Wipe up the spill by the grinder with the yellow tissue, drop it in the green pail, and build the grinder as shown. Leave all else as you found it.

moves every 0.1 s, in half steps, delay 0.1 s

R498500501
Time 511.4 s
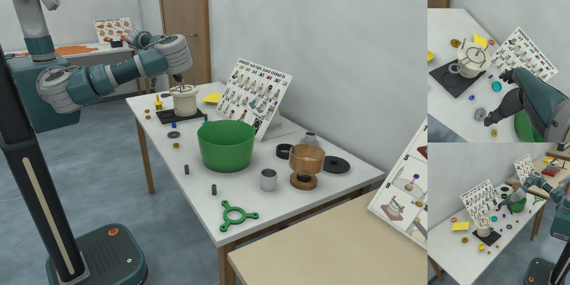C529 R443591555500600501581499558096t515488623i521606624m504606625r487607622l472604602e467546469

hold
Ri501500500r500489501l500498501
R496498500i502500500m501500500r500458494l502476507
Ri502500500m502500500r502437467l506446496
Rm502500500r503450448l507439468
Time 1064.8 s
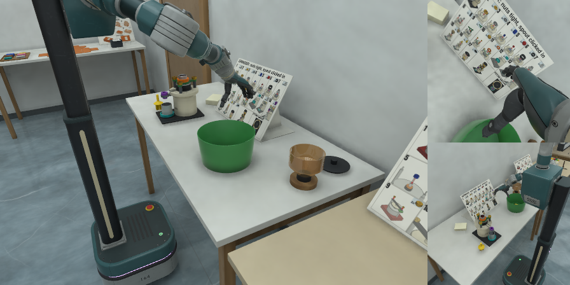C529 R518606525500600500572500570096t515473614i521620615m504622616r487622612l472617593e473526435

R522498464500522500500
R537496441499536498500
R547496425499546498500
R552496413500552500500
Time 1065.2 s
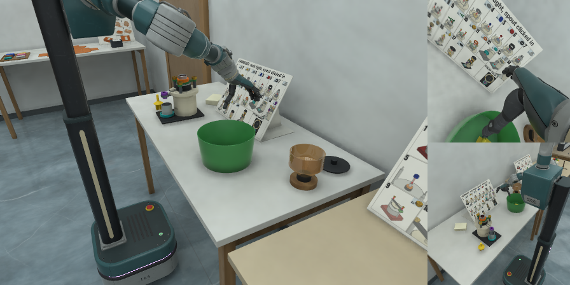C529 R525606513500600500586500551096t515473614i521620615m504622616r487622612l472617593e471524432

R556496411500554500500
R557496408499556498500
R558494410499556498500
R557494408497554499500
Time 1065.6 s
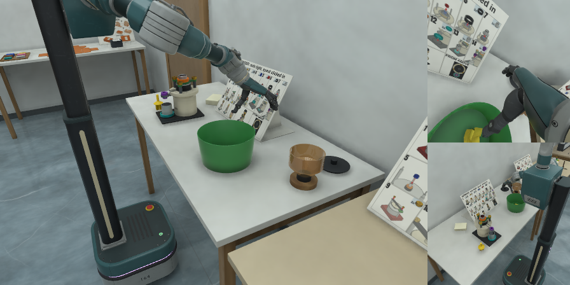C529 R538605494500600501599500512096t515473614i521620615m504622616r487622612l472617593e468522429

R557494408497554499500e505492502
R557496408499556498500
R559494409499556498500
R558494410499554498500
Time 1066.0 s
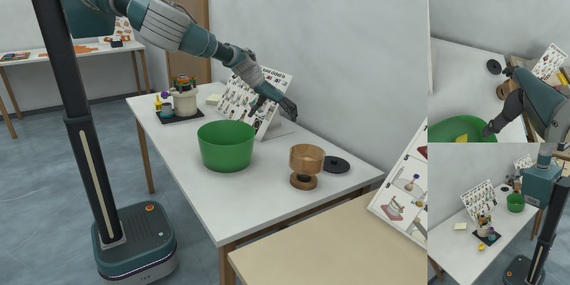C529 R549605477500600501597500477096t515473614i521620615m504622616r487622612l472617593e469522429

R558494410499554498500
R555496409497556499500
R556498411497556499500
R551512420499552498500
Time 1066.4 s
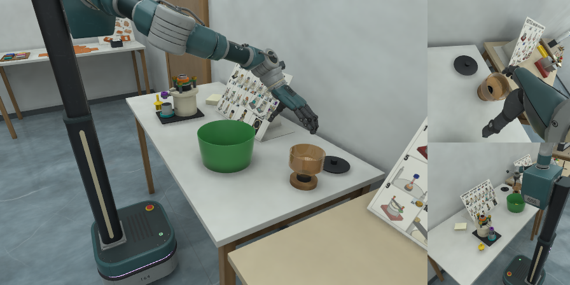C529 R564604455500600501577501436096t515473614i521620615m504622616r487622612l472617593e473526435

R542526432499546498500
R524536459497532499500
R508538485497516499500e520522544
R497526499
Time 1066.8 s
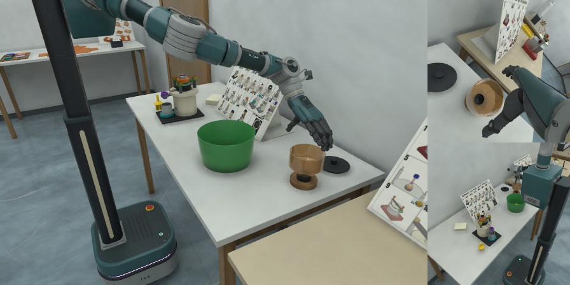C529 R570612445499600501559501419096t515473614i521620615m504622616r487622612l472617593e479531445

hold
R496498502499500498500
hold
hold
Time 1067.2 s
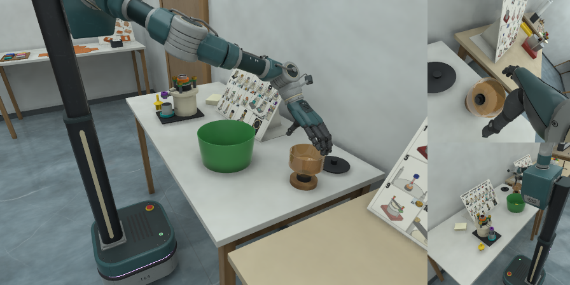C529 R570613445500600500559500419096t515473614i521620615m504622616r487622612l472617593e479532446

hold
hold
R496494502
hold
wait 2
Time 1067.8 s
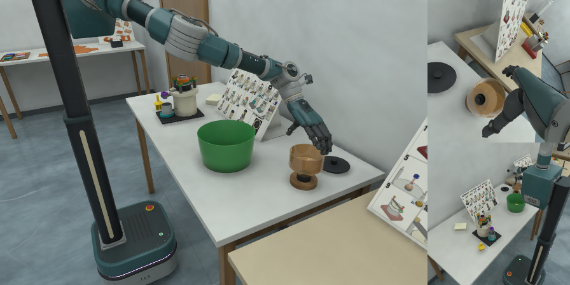C529 R570613445500600500559500419096t515473614i521620615m504622616r487622612l472617593e479532446

R502514499
R506532499t500503501i500499501m500496502r500498502l500497502
R504542500t500505503i500496503m500495503r500496503
R500540500t500505503m500494504r500495504l500496503
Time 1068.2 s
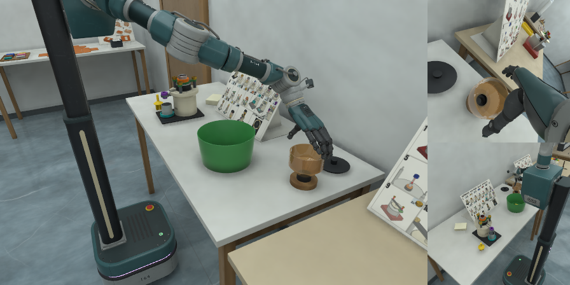C529 R571618444500600500559500419096t515475616i521619616m504619618r488620614l473613596e480535451

R496530500i500496503m500495503r500495504l499494505
R496518500t500502501i500496503m500495503r500495503l499491506
R496508502t500502501i500496503m500495503r500494503l500492505
Rt500503501i500495503m500496503r500494503l500496503
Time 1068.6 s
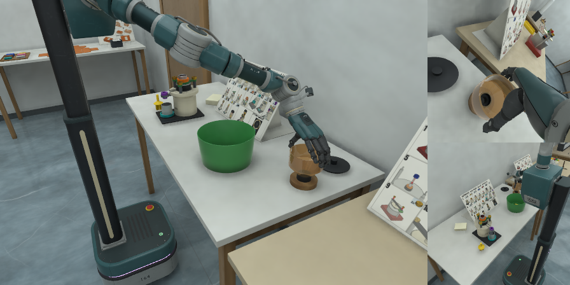C529 R572624444500600500559500419096t515479618i521614620m504612622r488613618l472603603e481538455

Rt500503502i500494504m500495503r500495503
Rt500503502i500494503m500495502r500496503l500499501
Rt500504502i500497501m500495501r500495502l500496502
Rt500502501i500498500m500495501r500494501l500496502
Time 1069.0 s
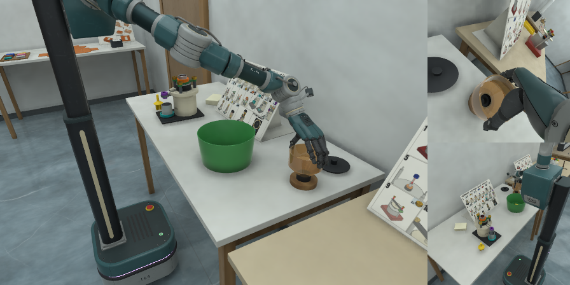C529 R572623444500600500559500419096t515481620i521611622m504606625r488607622l472600605e481538455

Rt500501500r500495500l500498501
Rm500494500r500496500l500498501
Rt500506502i500493503m500499500r500497500l500502499
Rt500515505i500490504m500498501
Rt500523506i499486505m500496501
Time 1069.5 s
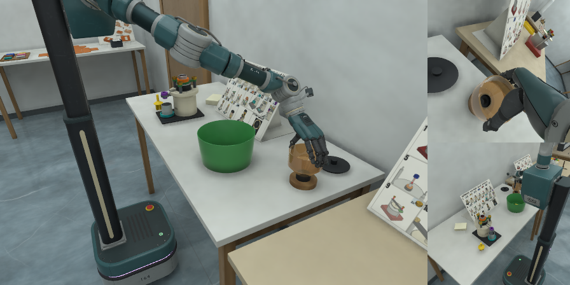C529 R572624444500600500559500419096t515481620i521609623m504603625r488601622l472598606e481538455

Rt500525506i499485505m500493501
Rt500523505r500499500
Rm500492501r500497500
R496496497
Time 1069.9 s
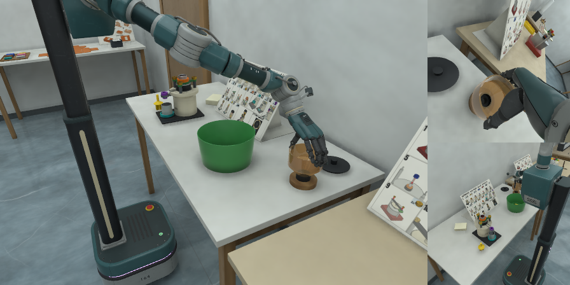C529 R572623445500600500559500419096t515483621i521609623m504604625r488601622l472598606e481538455

R495478498
R493456504500498500500
R486436525500484500500t499521504r500496501
R472430550500470500500
